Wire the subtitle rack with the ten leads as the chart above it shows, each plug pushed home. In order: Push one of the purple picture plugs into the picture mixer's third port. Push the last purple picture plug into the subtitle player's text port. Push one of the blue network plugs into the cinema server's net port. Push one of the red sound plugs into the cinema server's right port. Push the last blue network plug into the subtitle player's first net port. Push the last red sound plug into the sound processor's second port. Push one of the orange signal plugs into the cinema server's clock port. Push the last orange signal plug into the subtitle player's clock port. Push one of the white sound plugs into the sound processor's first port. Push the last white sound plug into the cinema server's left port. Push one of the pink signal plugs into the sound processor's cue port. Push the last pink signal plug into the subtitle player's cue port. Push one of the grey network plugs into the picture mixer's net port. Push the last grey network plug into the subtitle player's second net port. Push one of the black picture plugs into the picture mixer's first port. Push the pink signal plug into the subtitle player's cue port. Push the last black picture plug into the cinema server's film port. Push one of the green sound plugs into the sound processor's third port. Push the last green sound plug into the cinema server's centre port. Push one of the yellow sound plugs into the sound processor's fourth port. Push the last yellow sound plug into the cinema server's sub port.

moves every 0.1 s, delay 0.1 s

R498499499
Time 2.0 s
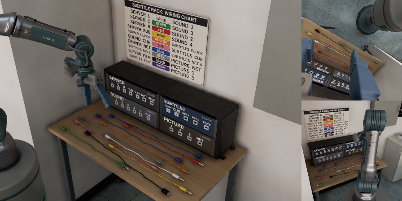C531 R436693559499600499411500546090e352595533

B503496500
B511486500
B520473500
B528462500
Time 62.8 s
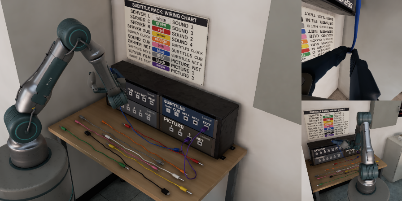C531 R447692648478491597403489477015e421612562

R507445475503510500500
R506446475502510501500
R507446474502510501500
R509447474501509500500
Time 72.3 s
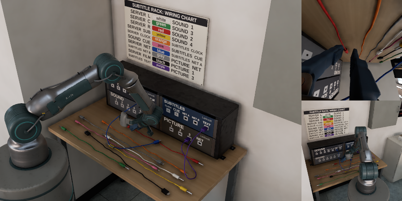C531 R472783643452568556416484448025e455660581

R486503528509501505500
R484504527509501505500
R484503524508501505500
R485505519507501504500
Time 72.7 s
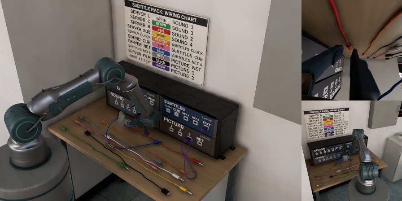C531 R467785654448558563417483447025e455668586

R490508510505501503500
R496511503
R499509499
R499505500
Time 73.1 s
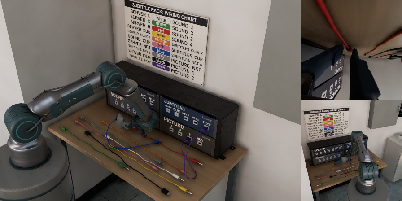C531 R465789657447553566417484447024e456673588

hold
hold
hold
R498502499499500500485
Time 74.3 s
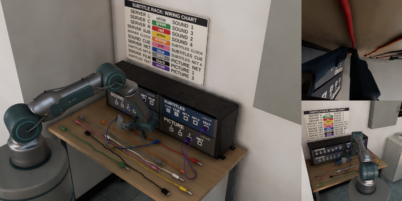C531 R465789657447553566417484447013e456674588

R504492489
R505490488
R503492492
hold
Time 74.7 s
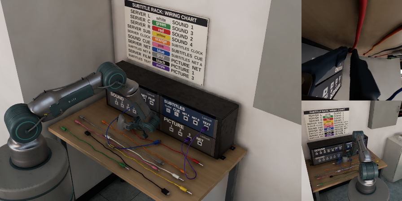C531 R466787653447553566417484447013e457671585

R500498499
hold
hold
hold
R510492483
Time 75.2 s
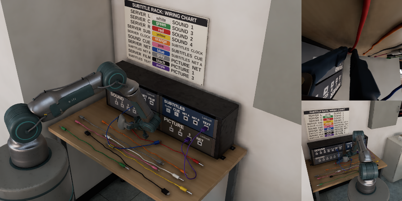C531 R467787653447553566417484447013e457671585

R520486467
R528481455
R525480458500500500500
R517475469502503502500
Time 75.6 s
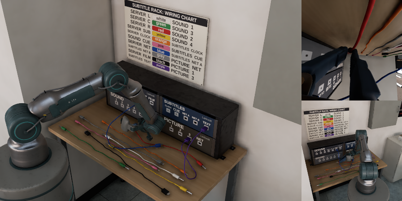C531 R475782640448553567417484447013e461667574

R507469480506506504500
R498457487508509504500
R493447489509510504500
R485441494509510504500
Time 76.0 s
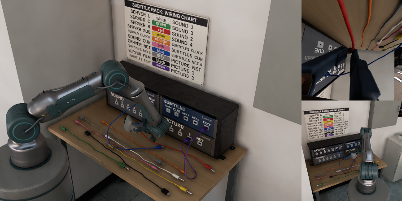C531 R478768632453545575412484454013e459655566

R479443499509510505500
R474445505509510504500
R471447508509509504500
R467449511508509503500
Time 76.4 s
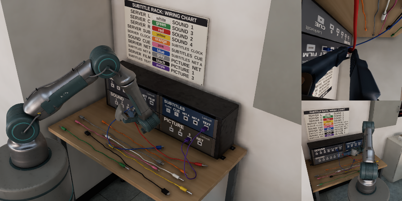C531 R470745633463534587407484466013e450637562

R465451513507509502500
R464453514506509502500
R463455516506509502500
R462457517506509501500
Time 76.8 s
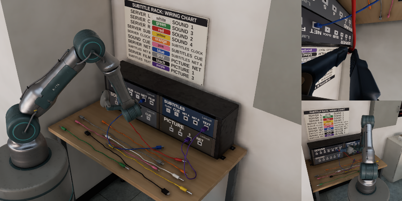C531 R456726638474525593404484478013e434621562

R461458519506509501500
R460459520505509501500
R460460521504509500500
R459461521503509500500
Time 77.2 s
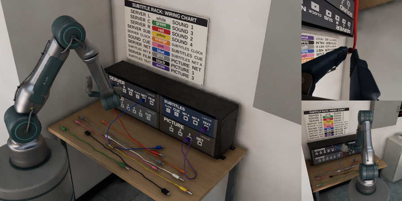C531 R441710646487519597402484490013e414609563

R458463522502508500500
R458465523502508500500
R457466524502508500500
R457468525501509500500
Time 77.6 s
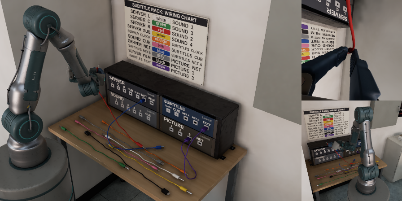C531 R425696656500516599401484502013e392600559

R457470527500509500500
R456474529499508500500
R458482531498508501500
R468502531498508501500
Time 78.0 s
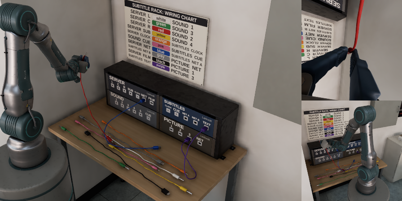C531 R408685668512517598402485515013e378597552

R482523528497508501500
R504541519497507501500
R521548508496508501500
R533550499495508501500
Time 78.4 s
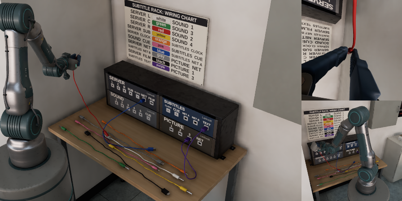C531 R403696678523522595405484527013e379601569

R536549496495508501500
R537548495494508502500
R538546495494509503500
R539545495493509503500
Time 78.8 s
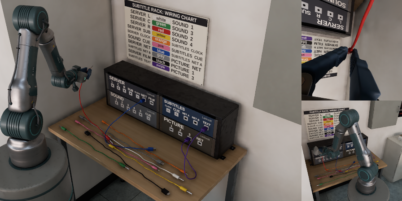C531 R418716677532529590409485538013e387610585

R540545496492508503500
R541544498492508504500
R541543500492508505500
R542540503491508505500
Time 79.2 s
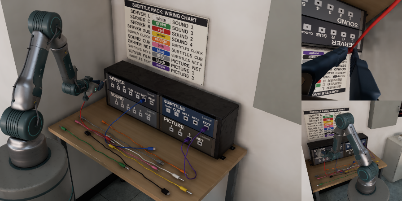C531 R434735676540540582414485550013e397619596

R541536507491507505500
R534526511492507505500
R525516512493505505500
R512505509496503503500
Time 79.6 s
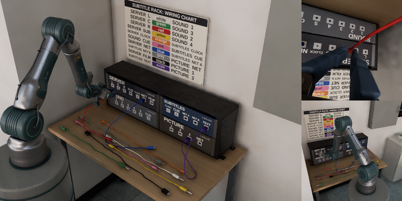C531 R450748680545552573421485559013e404626601

hold
R499499499
hold
hold
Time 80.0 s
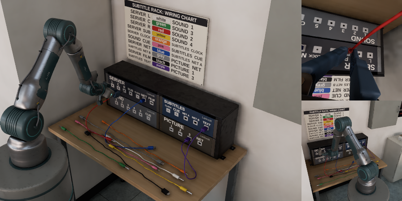C531 R452749681545555571422485561013e405627601

hold
hold
hold
hold
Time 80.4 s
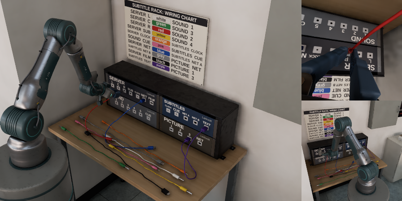C531 R452750681545555571422485561013e405627601

R500498500
R501499501
R503499502
R503499503
R504498504
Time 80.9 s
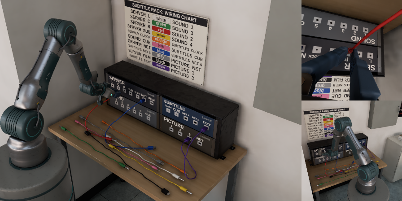C531 R452750682545555571422485561013e405627601

R504498504
R504498504
R503498503
R503498503
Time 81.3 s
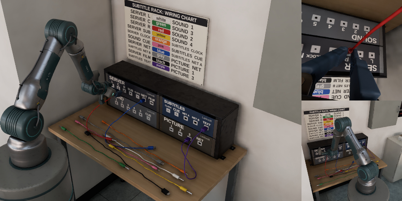C531 R454750684545555571422485561013e406628602

R502498502
hold
hold
R502498502
R503498504
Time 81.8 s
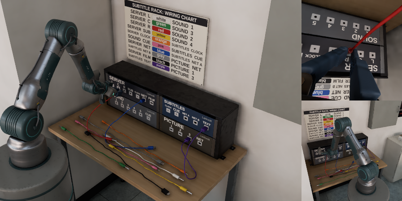C531 R455750685545555570422485561013e406628602

R505498505
R506498506
R505498506
R505497506
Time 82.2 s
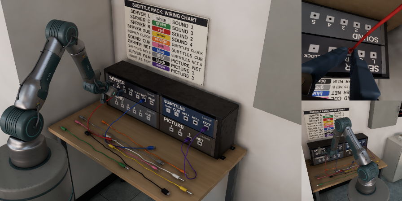C531 R456750686545555570422485561012e406629602

R506497508
R507497509
R508497510
R508497510
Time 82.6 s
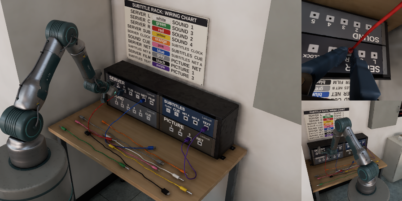C531 R457750687545556570423485562012e407629602

R507496509
R506496508
hold
R500499500500500500500
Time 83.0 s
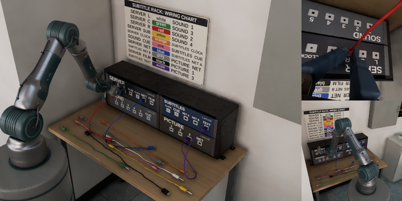C531 R458750688544556570422485561012e407630603

R500498500501500499500
hold
hold
hold
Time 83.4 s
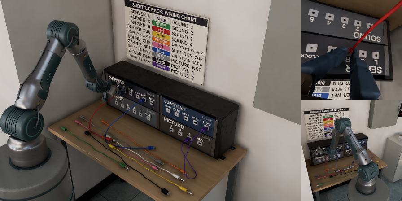C531 R458750688545556570422485561012e407630603

hold
R499497501502500499510
R499497501502500499511
hold
R499499499
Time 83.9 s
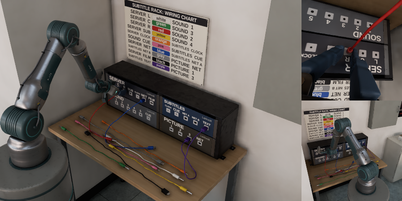C531 R458750689545555571422485561024e407630603

hold
R498497497
R493491490499504501500
R487483480498509501500
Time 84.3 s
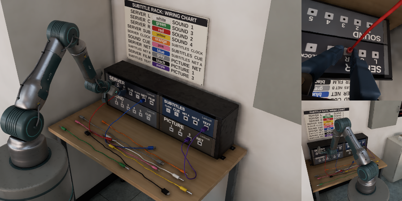C531 R457749688545555570422485561024e407630603

R482476467497512501500
R482474456496512502500
R492480446496513503500
R504489442496513503500
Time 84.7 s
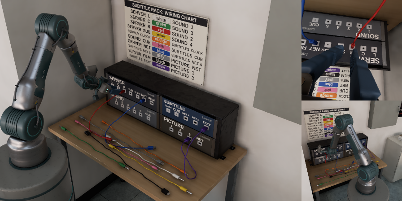C531 R451739671555559559435486575024e397617592

R518501443496514502500
R527509446496514502500
R534516449497514503500
R537520452497514503500
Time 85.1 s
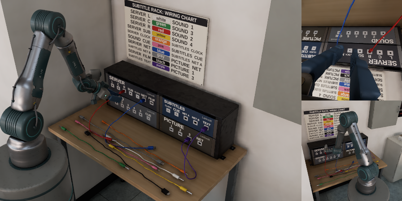C531 R460742650563563545450488586024e400614586

R539523454497513503500
R539524456497513502500
R540524458497514502500
R540525460497514503500
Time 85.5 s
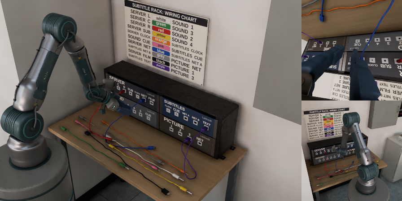C531 R474751634566567533465489593024e409617586

R540527461497514503500
R539529461498514503500
R537532463498514503500
R534533466498513503500
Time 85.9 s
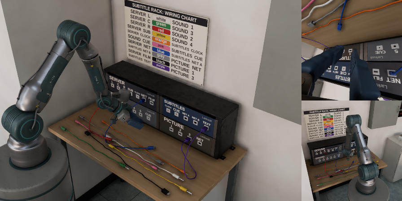C531 R492764617568572516486491599024e425627586

R525531475499511503500
R514526485499509502500
R505515493499505501500
hold
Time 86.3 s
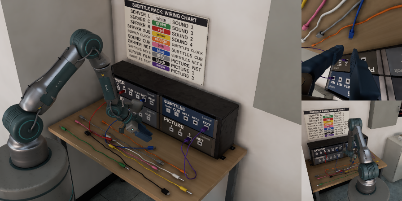C531 R500775610567574506499492600024e434636587

R498498499500501500500
hold
hold
hold
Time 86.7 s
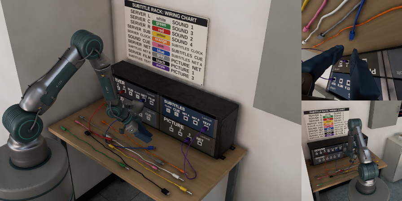C531 R499775610567574506500493600024e434636588

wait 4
R500510500500499492500
R501521501500498484500
R500527502501498481500
R500522502501498482500
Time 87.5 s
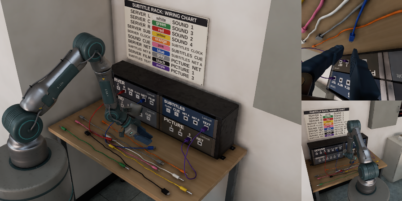C531 R500781610576565507497493600024e437647595

R499519500501498488500
R499517499
R500511500
R499505500
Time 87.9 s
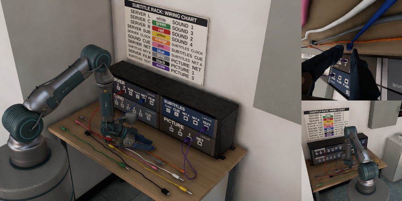C531 R500788610583554509494492600024e440658600

hold
R499502500500500501485
hold
hold
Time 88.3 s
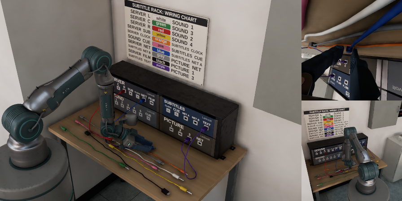C531 R500789611584554509494493600023e440659600

R499501500
hold
hold
hold
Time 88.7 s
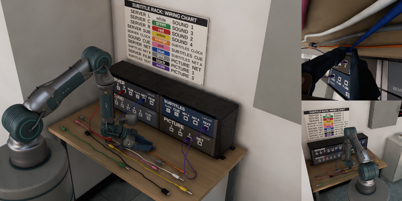C531 R500789610584554509494493600015e440659600

hold
R499489500501494500500
R500475498502488500500
R504460491502483500500
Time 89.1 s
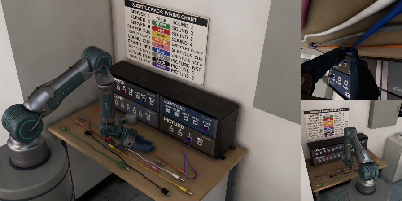C531 R500787611583554513489493599015e441655596

R508453484501482501500
R516451481501481501500
R523453481501481500500
R530457484501481500500
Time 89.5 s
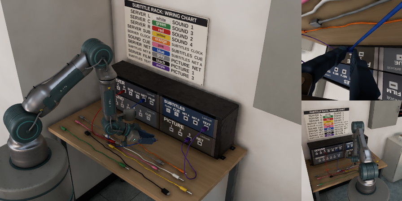C531 R505769605577554534465490593015e445638574

R536460489501481500500
R541464497501481501500
R543468505500481501500
R544475515500481501500
